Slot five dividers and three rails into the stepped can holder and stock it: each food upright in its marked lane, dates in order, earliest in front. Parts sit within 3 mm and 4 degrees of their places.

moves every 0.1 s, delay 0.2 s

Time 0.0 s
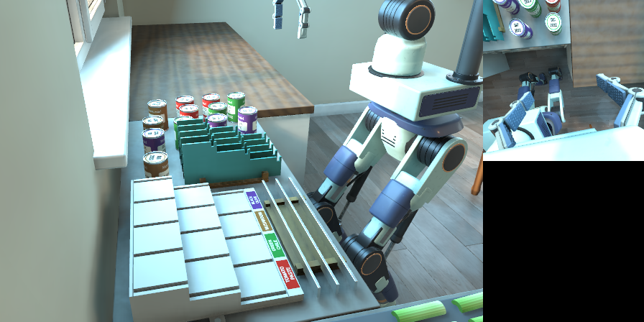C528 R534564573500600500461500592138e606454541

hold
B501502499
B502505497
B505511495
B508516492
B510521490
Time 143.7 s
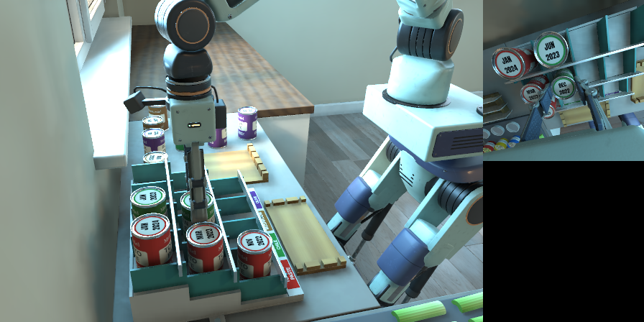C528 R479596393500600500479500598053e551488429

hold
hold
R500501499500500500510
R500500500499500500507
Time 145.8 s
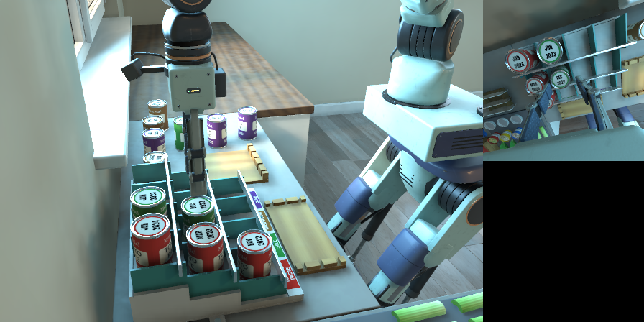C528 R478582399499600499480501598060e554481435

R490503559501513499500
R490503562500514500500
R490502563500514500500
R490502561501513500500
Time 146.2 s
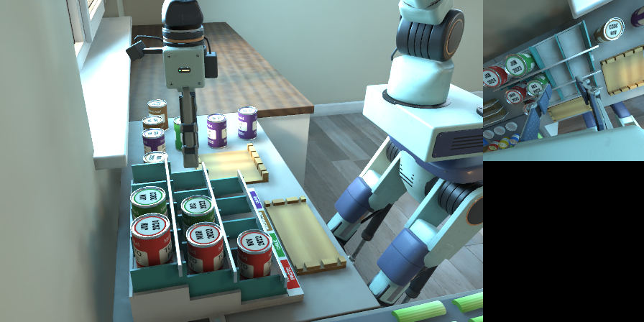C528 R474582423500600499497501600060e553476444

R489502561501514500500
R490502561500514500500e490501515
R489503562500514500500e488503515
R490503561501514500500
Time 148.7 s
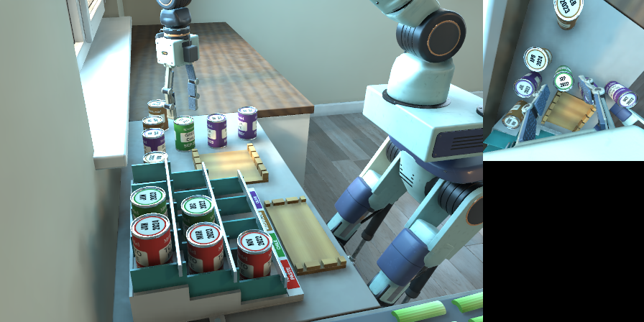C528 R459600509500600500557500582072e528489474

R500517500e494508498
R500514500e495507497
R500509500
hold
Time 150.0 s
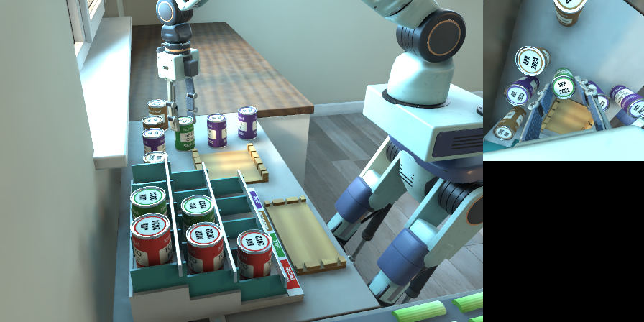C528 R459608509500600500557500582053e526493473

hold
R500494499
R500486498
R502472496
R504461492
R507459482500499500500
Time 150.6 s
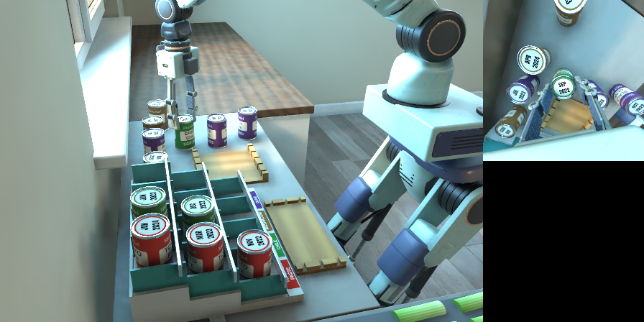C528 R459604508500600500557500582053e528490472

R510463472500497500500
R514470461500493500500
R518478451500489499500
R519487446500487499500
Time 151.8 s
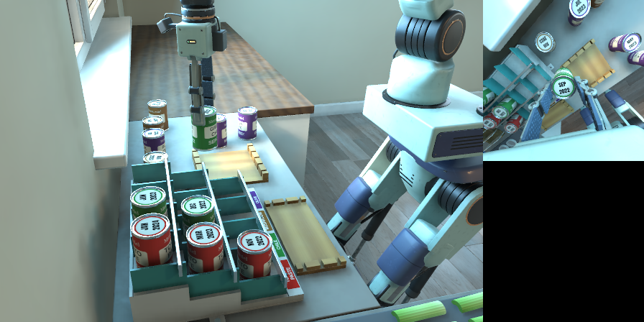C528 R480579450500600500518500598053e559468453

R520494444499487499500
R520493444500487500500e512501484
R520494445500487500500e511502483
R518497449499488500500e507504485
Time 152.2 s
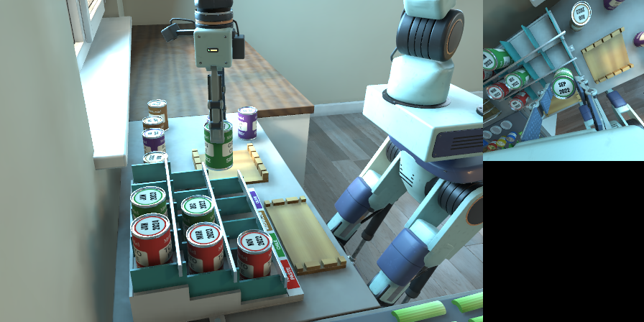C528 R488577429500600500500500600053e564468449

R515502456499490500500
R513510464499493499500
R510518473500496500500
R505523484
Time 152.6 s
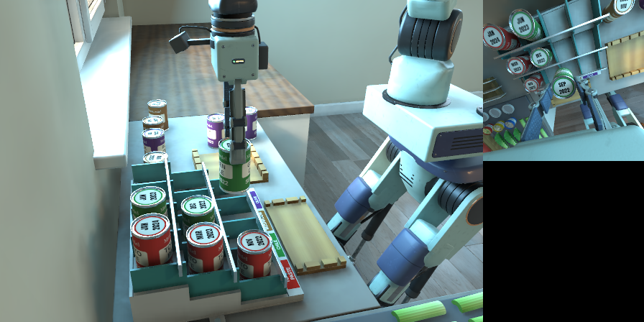C528 R496577404500600500481500598053e567470440

R503523492499500500500
R501517497
R500511499
hold
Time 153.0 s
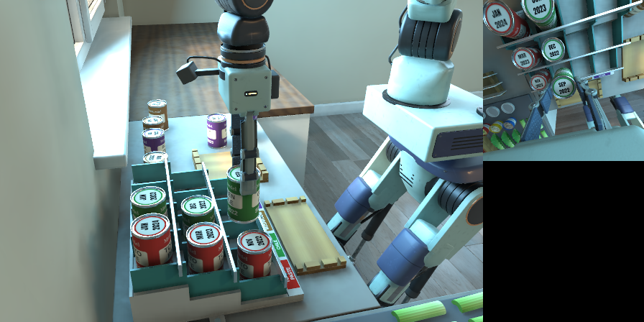C528 R499587398501600500479500598053e565474436

hold
hold
hold
hold
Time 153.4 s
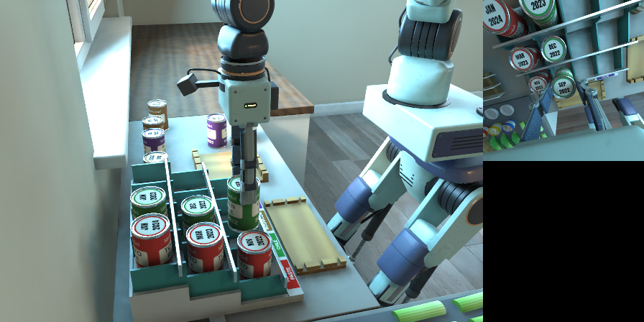C528 R499589398501600500479500598053e565474436

R500503500
R500507500
R500510500
R500511500
R500517500
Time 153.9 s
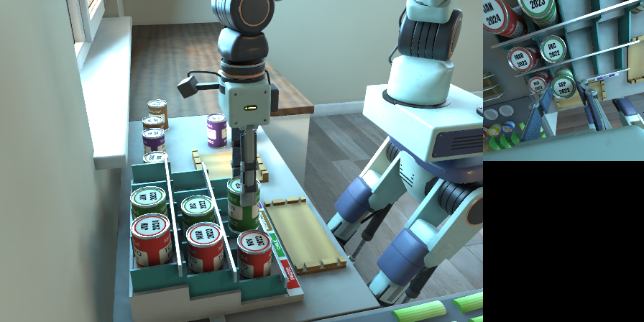C528 R499590398501600500479500598053e564475435

R500522500
R500522499
R500519500
R500513500
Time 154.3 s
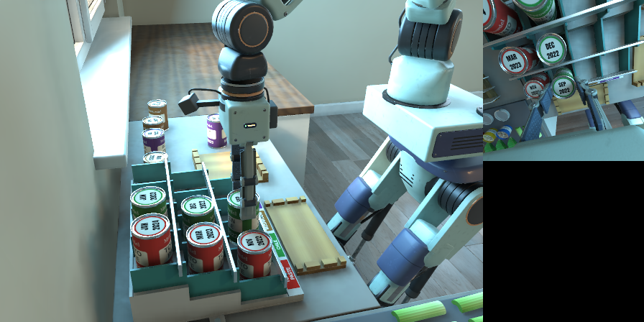C528 R499597398501600500479500598053e562477433

R500507500
R500502500
hold
hold
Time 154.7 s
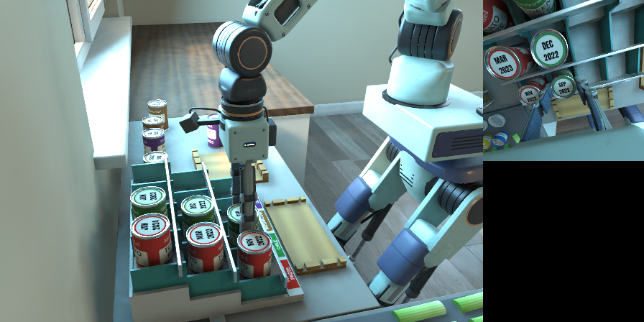C528 R499604398501600500479500598053e560480431

R500501500500500500510
R500501500500500500507
hold
hold
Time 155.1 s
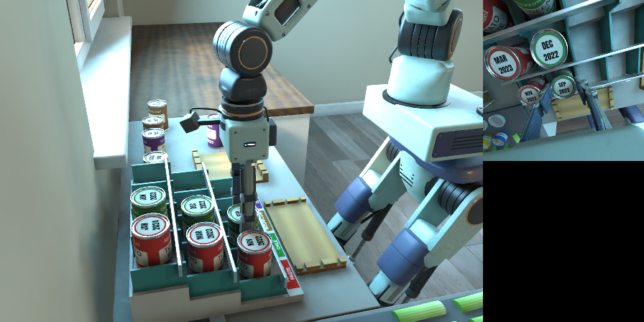C528 R499604398500600500479500598059e560480431

hold
hold
R500494500
R500485500
R500472501
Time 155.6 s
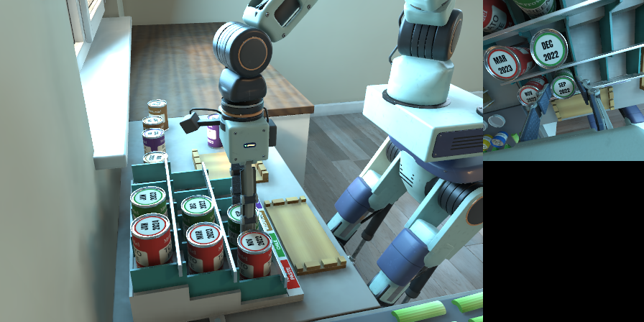C528 R499603398501600500479500598060e560480432

R499463503
R496460508
R493465515
R487475525
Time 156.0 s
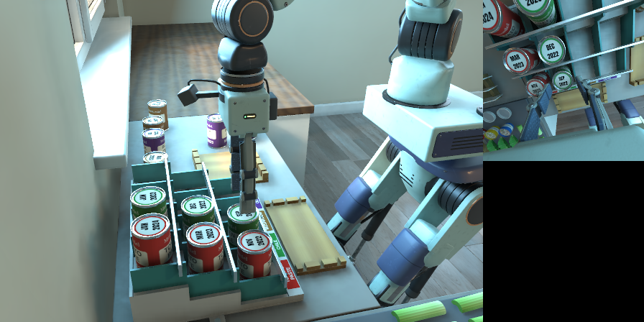C528 R498589399500600499479501598060e564474437

R481484534e497494512
R476493543
R474499549500499500500
R472502553
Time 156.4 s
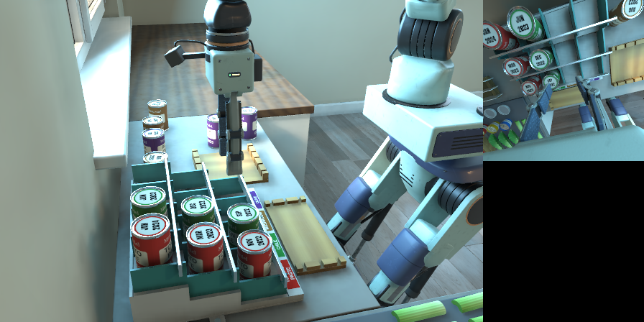C528 R490581414500600499479501598060e563471443

R471502555
R471502553500499500500
R472502552
R472502553
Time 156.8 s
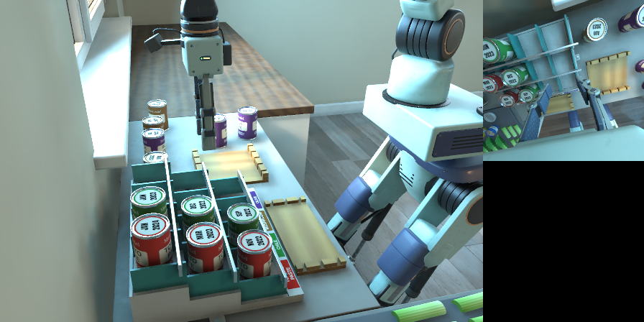C528 R479581434501600499478501597060e557471449

R472502553
R471502553501499501500
R471502554
R471502554e476516518
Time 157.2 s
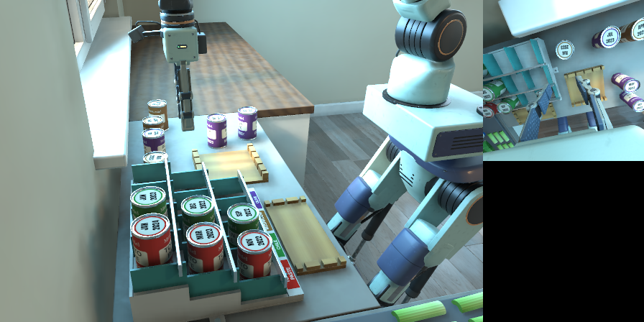C528 R465582460501600499476501597060e545476459

R472502553e476518520
R471501553500499501500e475520524
R471501554
R473502551
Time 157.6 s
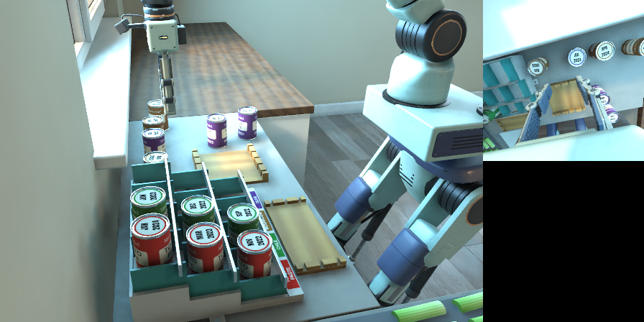C528 R454583481501600500475500597060e536482465

R477504545
R480510537
R485516528
R490521518
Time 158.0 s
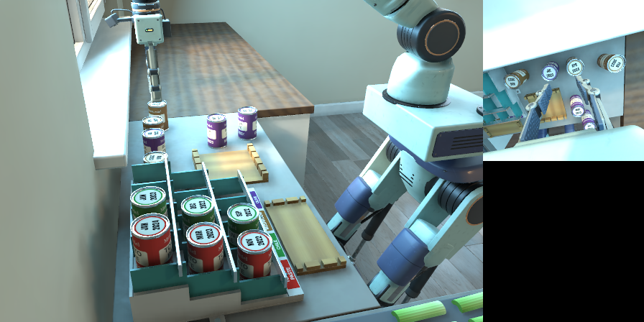C528 R441585503501600499475501597060e524495480

R494522510
R497517504
R499511501
hold
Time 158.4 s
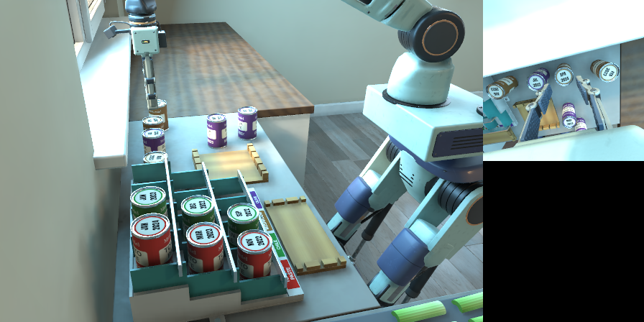C528 R438593509501600499475501597060e520501483

hold
hold
R500500500
R500500500500499500500
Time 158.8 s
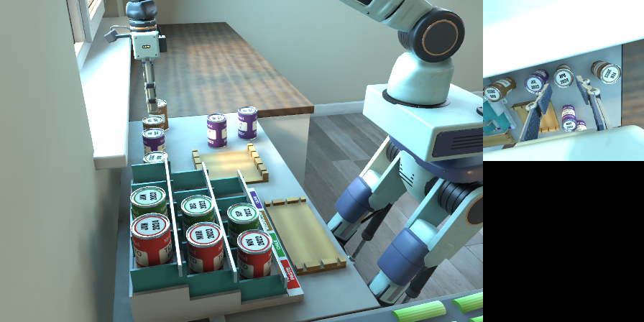C528 R438595509500600500475500597060e520502484

hold
hold
R498506500500500500512
R497512499
R498512499
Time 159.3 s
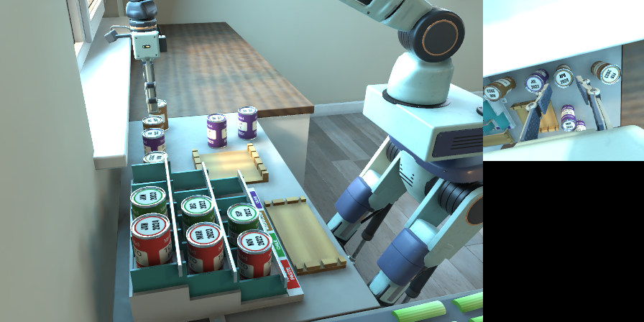C528 R438596509500600500474500596062e519503484

R500510500
R500513500
R500517500
R500517500
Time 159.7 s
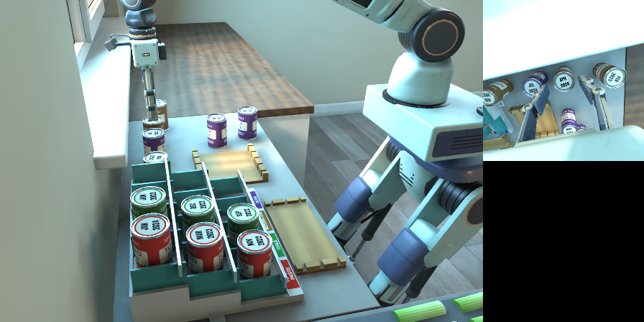C528 R438601508500600500474500596072e518505484

R500514500
R500510500
R500506500
hold
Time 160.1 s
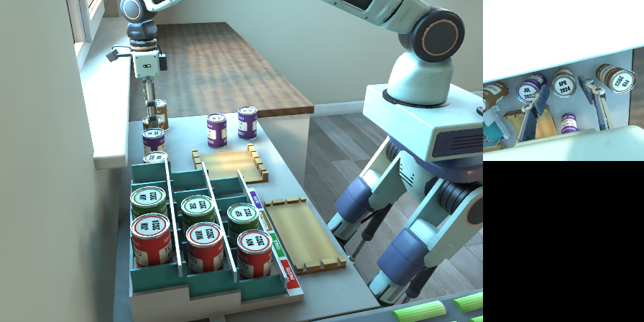C528 R438608508500600500474500596072e517508484

hold
R500500500
hold
R500500500500500500468
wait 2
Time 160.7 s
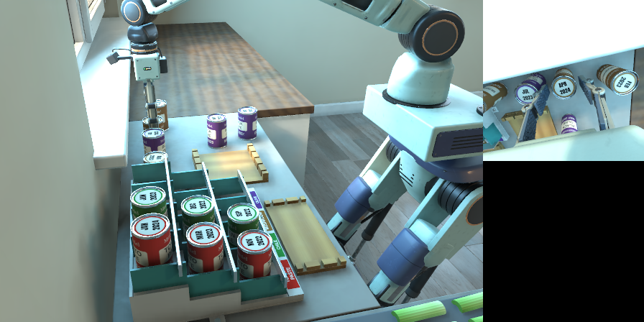C528 R438608508500600500474500596072e517508484

hold
hold
hold
hold
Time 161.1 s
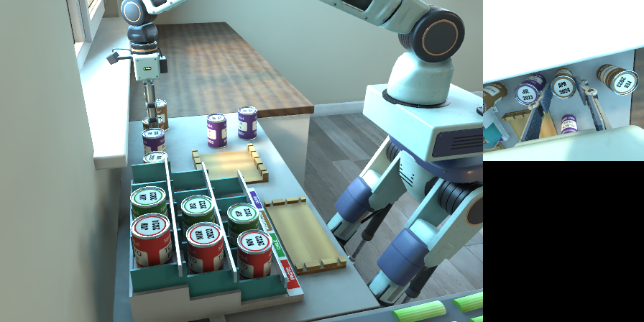C528 R438608508500600500474500596053e517508484

hold
R500493500
R500485500
R500469500
R501457498
R502448492e510480492
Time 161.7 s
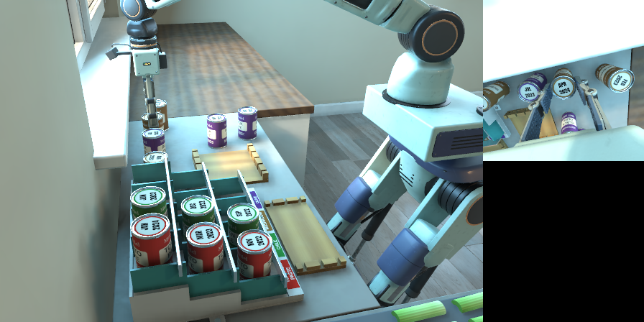C528 R438602508500600500474500596053e518505484

R503446483500501500500e512479488
R505452470
R508463461500501499500
R509475451500502499500
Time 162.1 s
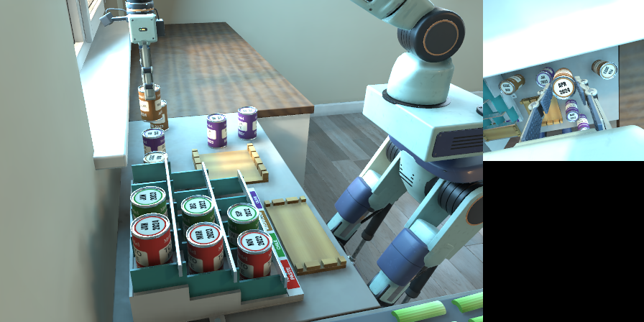C528 R439580501499600500475500597053e524495479

R510482443500502500500
R511489440500502500500
R511492438500502499500
R510494439500502499500
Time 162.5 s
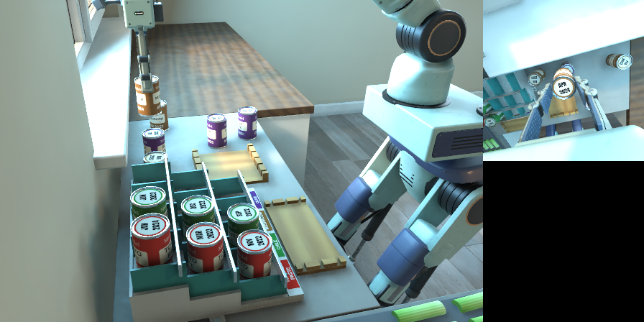C528 R443572481499600500477500597053e529489471

R510494439500502500500
R511493439499502500500e511498472
R511492439499502500500
R511493438500502500500
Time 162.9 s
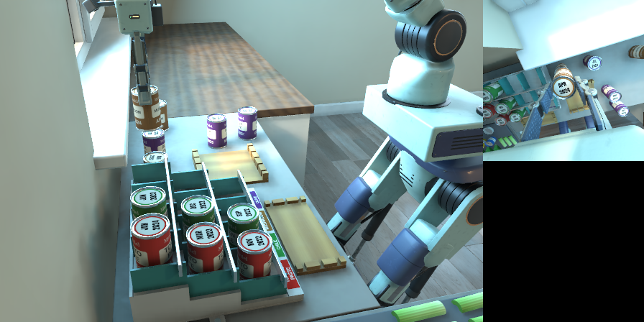C528 R448569451500600500481500598053e536486456

R511493439500502500500
R509494444
R509496448499502499500
R507501457
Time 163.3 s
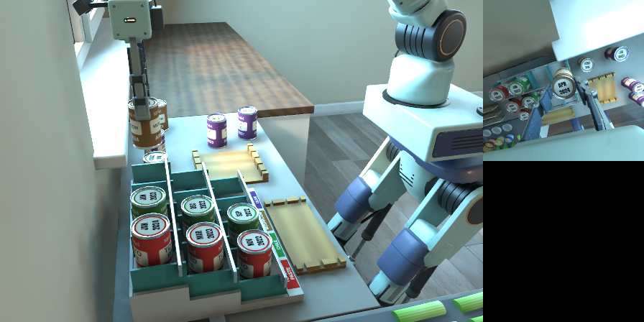C528 R453566425500600500483500599053e539488445

R505508467
R504516478
R503520487
R501516494
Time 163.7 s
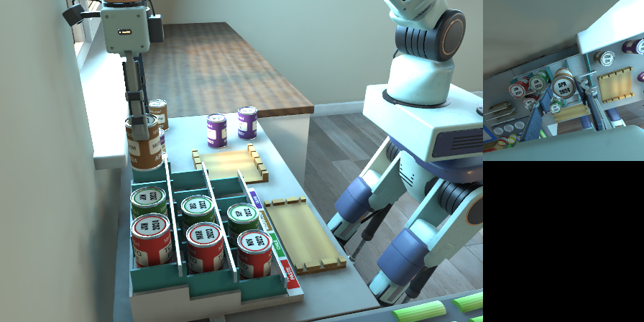C528 R456569409501600500485500599053e538493439

R500510498
hold
R500501501
hold
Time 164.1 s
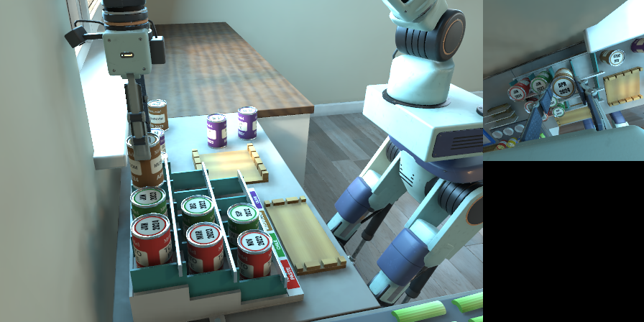C528 R456575408501600500485500599053e538494438

hold
hold
R500503499
R500507499
R500510499
